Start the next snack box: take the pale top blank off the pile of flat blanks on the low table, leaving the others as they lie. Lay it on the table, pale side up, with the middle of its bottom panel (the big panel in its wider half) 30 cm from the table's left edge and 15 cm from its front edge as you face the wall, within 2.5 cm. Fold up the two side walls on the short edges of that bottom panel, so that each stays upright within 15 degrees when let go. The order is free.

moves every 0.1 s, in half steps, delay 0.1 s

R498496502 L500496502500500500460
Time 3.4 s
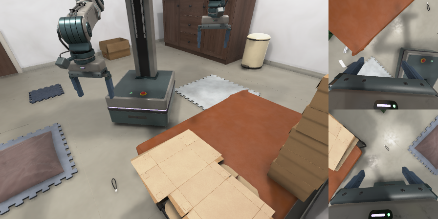C535 R436575381500600500401500515110e419505469 L555557458500600500401500516110e609471523

R490498501 L497498494500498502460
R478502501500502502500 L491502479497494504460
R454508498499506504500 L483510449495486509500
R426512496501508506500 L471516419492478517500
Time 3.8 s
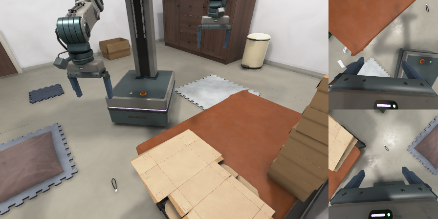C535 R434575381499600500401499516110e418505469 L554558456498600500401498514109e608474524

R400516494501510508500 L460522392489470523460
R388518495503510510500 L452526376487468524460
R379518496501512510500 L449528368486466526460
R379516498501512510500 L452526364486464526461
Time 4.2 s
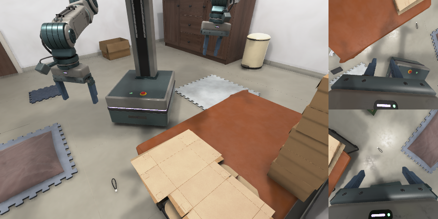C535 R416579380494600501403494522110e409507468 L547563436485598492401484496020e590509524

R379512502501512510500 L452526362486464526500
R382512504503512510500 L454526363486464526500
R398508504503510508500 L454526363486464526500
R423504504501508506500 L454526363484462528500
